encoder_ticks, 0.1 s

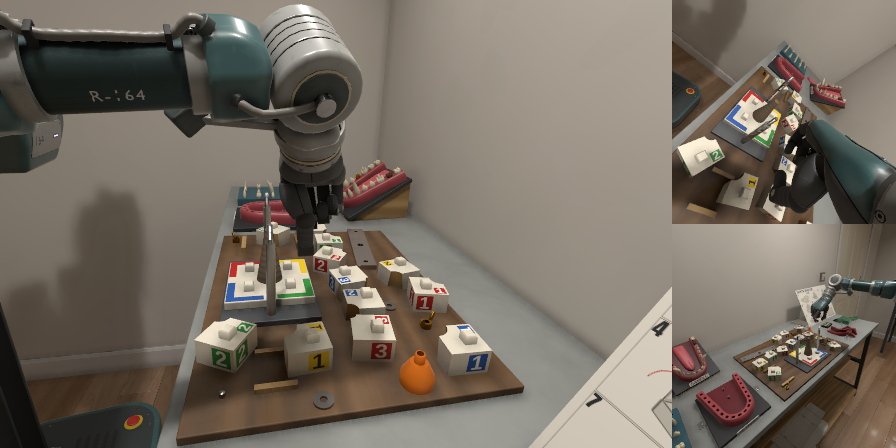R joints 79 80 -74 84 122 -79 -78, 488 -403 977, 11 -2 -99, 22 97 1, 15, tips 18 26 106, 18 67 107, 6 44 74, -10 40 66, -22 40 58. Torso joints 659. Camera 378 -785 1151, 34 88 -34, 94 -35 5
2943,2962,1206,3001,3438,1149,1157,15,18,26,106,18,67,107,6,44,74,-10,40,66,-22,40,58,659

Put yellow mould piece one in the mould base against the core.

2969,2940,1116,2910,3472,1130,990,15,17,25,107,18,67,107,6,44,74,-10,40,66,-21,39,59,657
